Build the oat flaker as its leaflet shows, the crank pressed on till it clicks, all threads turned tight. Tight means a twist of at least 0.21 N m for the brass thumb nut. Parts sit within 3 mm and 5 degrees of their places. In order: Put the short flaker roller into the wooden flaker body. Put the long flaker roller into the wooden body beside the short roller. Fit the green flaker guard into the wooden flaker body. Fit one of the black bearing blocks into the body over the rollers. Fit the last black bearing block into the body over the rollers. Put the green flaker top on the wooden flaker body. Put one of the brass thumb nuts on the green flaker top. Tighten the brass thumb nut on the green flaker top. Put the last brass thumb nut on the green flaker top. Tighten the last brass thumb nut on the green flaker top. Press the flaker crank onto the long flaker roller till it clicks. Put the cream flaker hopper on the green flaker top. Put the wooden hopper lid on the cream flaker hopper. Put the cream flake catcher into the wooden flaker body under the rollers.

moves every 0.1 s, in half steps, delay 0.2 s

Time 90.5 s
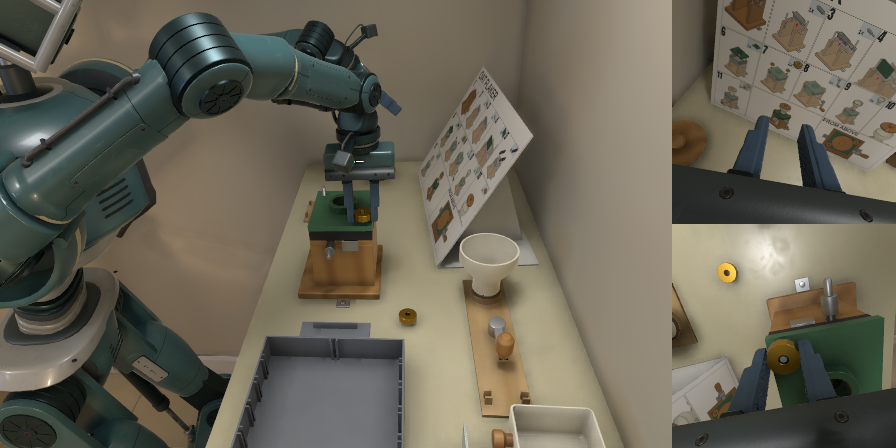C531 R503617443499600496400500506029e464533387 L524595515570571511516500401029e426569554

hold
hold
R502500499500492500500
R500500500500456500500
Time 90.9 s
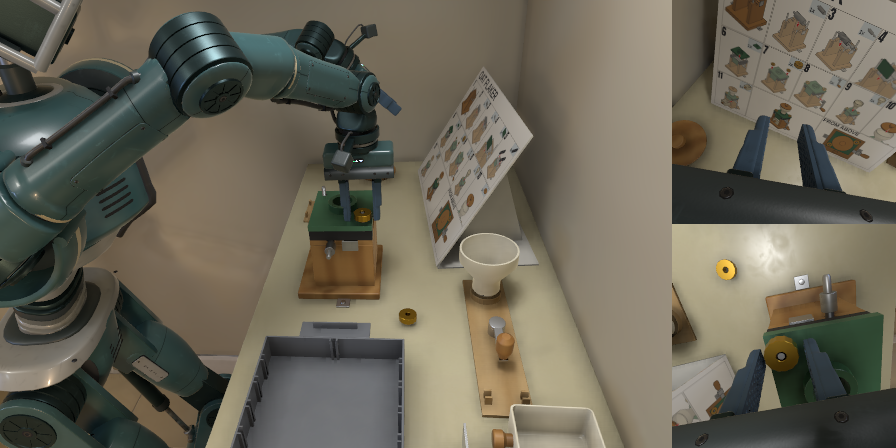C531 R502617443500600497400500506039e464533387 L524595516570571511516500401029e426569554

R500500500500416500500
R500500497500398500500
R502500499498394501500
R500500500498392501500
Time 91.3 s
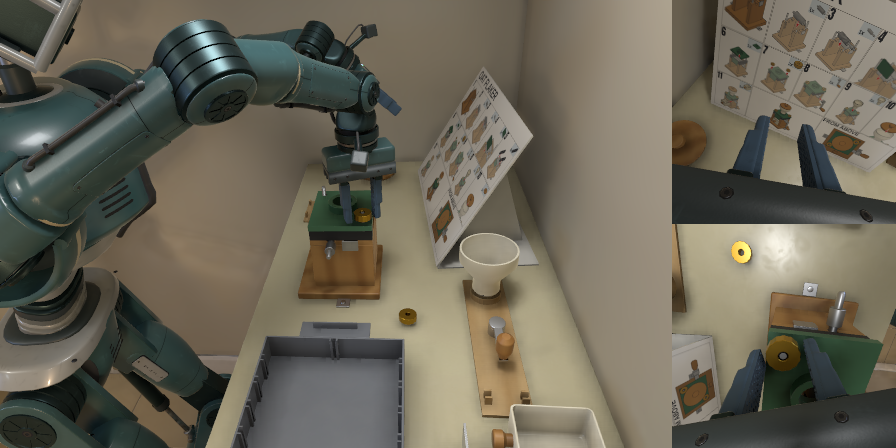C531 R503617443500600497410499457039e466535384 L524595515570571511516500401029e426569554

R502500499500392503500
R500500497500392503500
R502500499500392500500
R500500500500392500500e507514490
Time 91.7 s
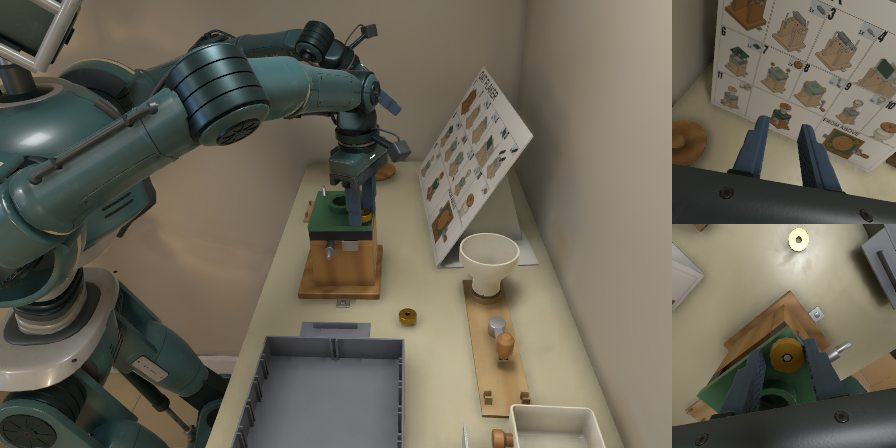C531 R503617443500600496458497409039e468539382 L524595516570571511516500401029e426569554

R500502500500392503500
R500500500500392503500
R500500500501392502500
R500500500500392500500
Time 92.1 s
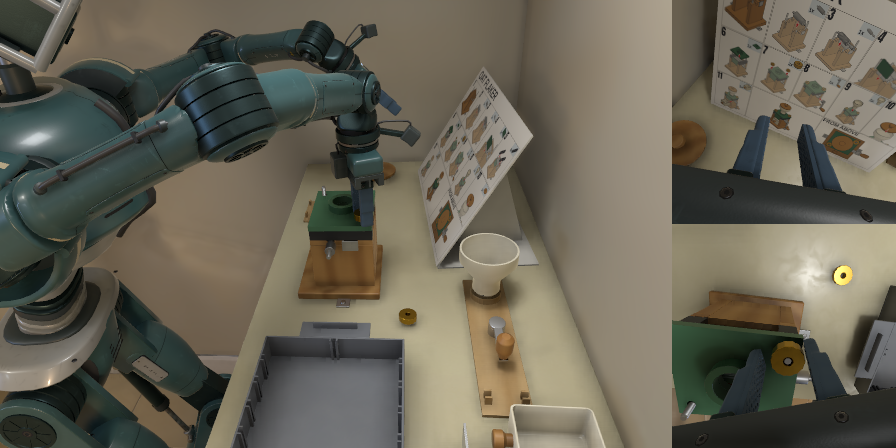C531 R503617443500600496544497410039e471544379 L524595516570571511516500401029e426569554

R499502498498392501500
R500500500498392501500e504512495
R502500499501392502500
R502500499501392502500
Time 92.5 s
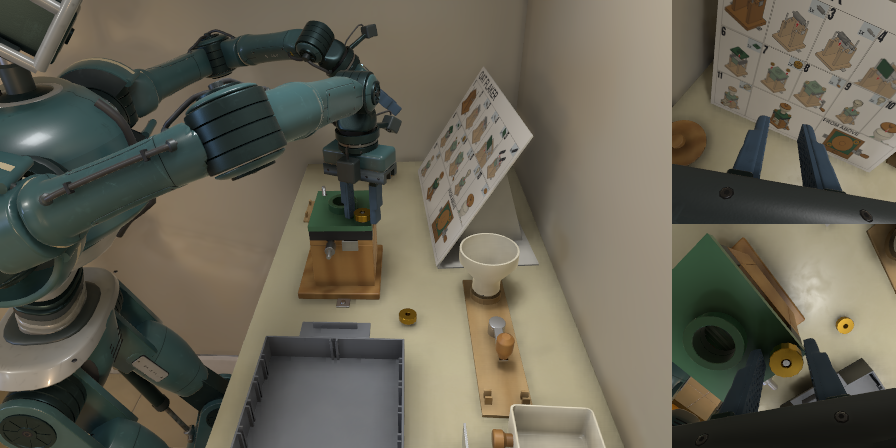C531 R502617443500600496591498459039e472547377 L524595516570571511516500401029e426569554

R500500500500392503500
R500500500498394501500
R500500500500392500500e503508498
R499500498500392503500
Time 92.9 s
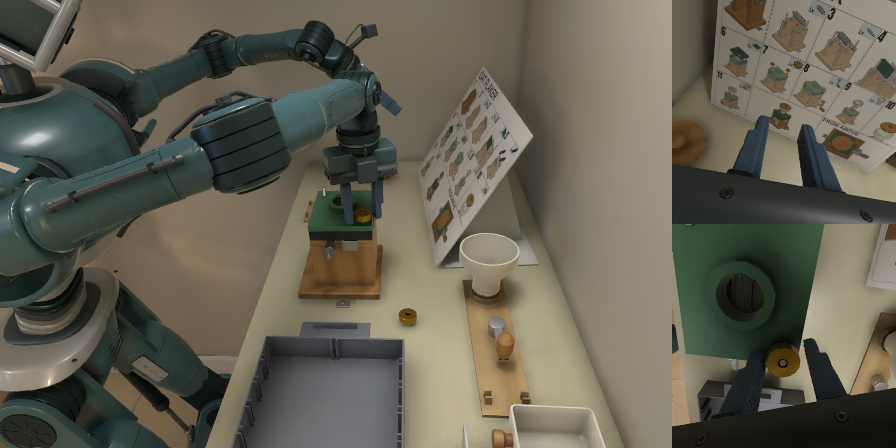C531 R503617443500600497589501545039e473552376 L524595516570571511516500401029e426569554

R500500500500392503500
R500502500501392502500
R500500500500394500500
R500500500498394501500
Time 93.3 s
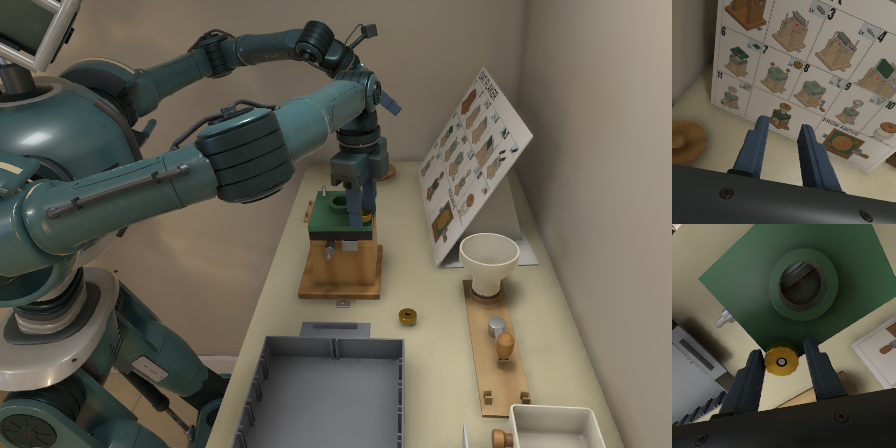C531 R503617443500600497530503595039e474554375 L524595516570571511516500401029e426569554

R500500500498390501500
R500502500500392503500e500506497
R502500499500400503500
R502498499500436500500
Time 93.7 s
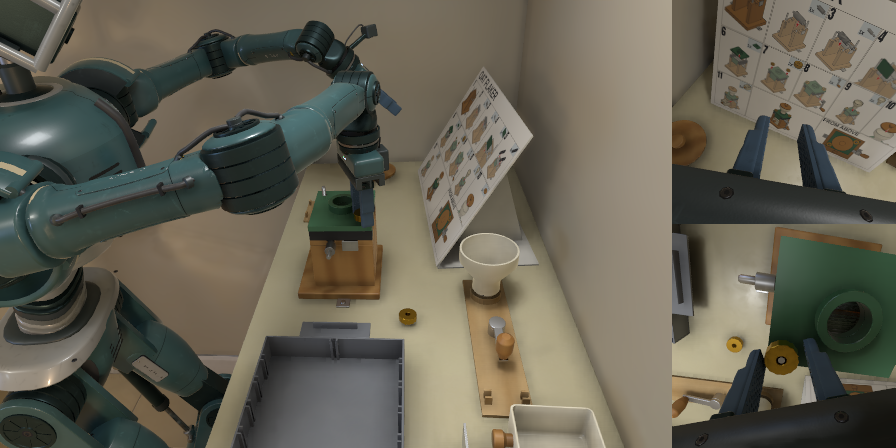C531 R502617443500600497463503593039e474556375 L524595516570571511516500401029e426569554

R500500500500476500500
R498500501500496500500
hold
hold
